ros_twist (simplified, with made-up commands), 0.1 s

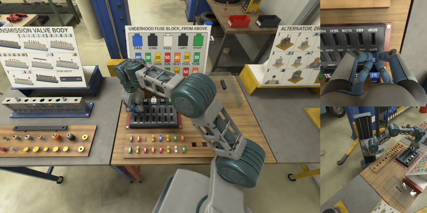R 310 516 69, 1 1 -100, 29 96 2, 12, tips 0 -15 155, 15 0 156, 0 16 155, -14 0 156. Base. Head 29 54. Camera 3 196 676, 51 28 -81, 48 -88 0

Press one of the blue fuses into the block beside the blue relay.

twist: {linear: {x: 0.000, y: 0.000, z: 0.040}, angular: {x: 0.00, y: 0.00, z: 0.00}}
gripper: {position: 0.000}
thumb: {thumb_x: 0.000, thumb_y: -0.060, thumb_z: 0.030}
index: {index_x: 0.100, index_y: 0.000, index_z: 0.050}
middle: {middle_x: 0.000, middle_y: 0.090, middle_z: 0.050}
ring: {ring_x: -0.090, ring_y: 0.000, ring_z: 0.050}
cmd_vel: {linear: {x: 0.000, y: 0.000}, angular: {z: 0.00}}
head: {pan: 0.00, tilt: 0.00}
